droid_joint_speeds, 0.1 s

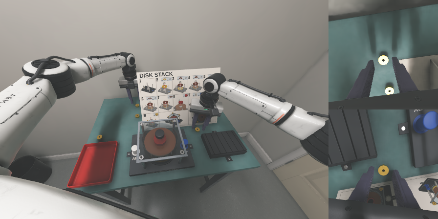R joints 77 16 -81 74 77 -91 -125, 528 -66 896, 0 0 -100, -4 100 0, 42. L joints 91 29 -106 43 102 -80 35, 621 328 908, -1 0 -100, 38 -93 0, 42. Torso joints 394. Base. Head 15 45. Camera 149 21 1366, 69 18 -71, 25 -97 0

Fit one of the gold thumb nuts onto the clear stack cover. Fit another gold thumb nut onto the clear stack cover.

[0.06, 0.01, -0.13, 0.00, 0.08, 0.09, 0.02, 0.67, -0.09, -0.02, -0.01, -0.05, -0.01, 0.08, -0.02, 0.67, 0.012, 0.000, 0.000, 0.00, 0.00, 0.00]
